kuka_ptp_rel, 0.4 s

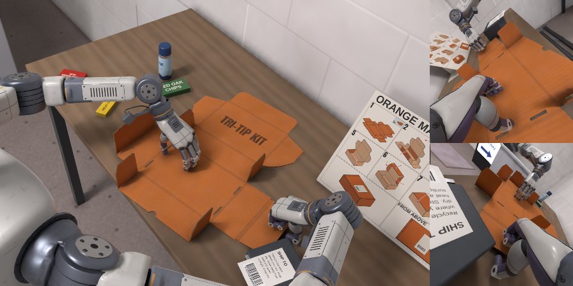R joints 55 63 -61 71 119 -78 -88, 523 -394 825, 0 8 -100, 8 99 8, 12, tips 16 16 107, 21 42 63, 6 43 74, -10 40 66, -22 39 60. L joints 68 17 -74 74 93 -65 -47, 560 -43 838, 1 -1 -100, 9 100 -1, 70, tips 15 -4 124, 21 -89 125, 3 -90 125, -13 -90 122, -28 -91 108. Torso joints 645. Base. Camera -109 -531 1798, 60 33 -73, 54 -84 7

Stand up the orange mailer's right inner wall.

R: PTP_REL {A1 -1.62, A2 -0.75, A3 1.33, A4 -0.02, A5 3.12, A6 0.64, A7 -0.88}
R: GRIP(11.6)
L: PTP_REL {A1 0.03, A2 0.00, A3 -0.01, A4 0.08, A5 -0.03, A6 0.00, A7 0.09}
L: SET_thumb({thumb_x 1.0, thumb_y 0.0, thumb_z -0.1})
